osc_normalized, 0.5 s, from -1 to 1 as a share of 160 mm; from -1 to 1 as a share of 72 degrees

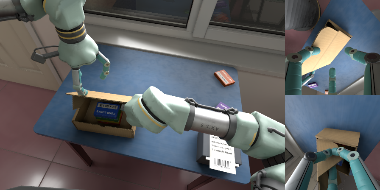R 487 -152 117, 47 23 -85, -74 63 -23, 0, tips 0 -6 146, 7 1 145, -8 6 148. L 519 -15 229, 0 0 -100, 53 85 0, 67, tips 0 42 147, 36 -21 147, -36 -21 146. Base. Camera 193 -183 620, 58 1 -81, 6 -100 2

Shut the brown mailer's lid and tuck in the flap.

[0.000, 0.000, 0.000, 0.000, 0.000, 0.000, 0.90, 0.000, 0.000, 0.000, 0.000, 0.000, 0.000, 0.000, 0.000, 0.000, -0.027, -0.163, -0.038, 0.003, 0.002, 0.008, 0.06, 0.000, 0.000, 0.000, 0.000, 0.000, 0.000, 0.000, 0.000, 0.000, 0.000, 0.000, 0.000]
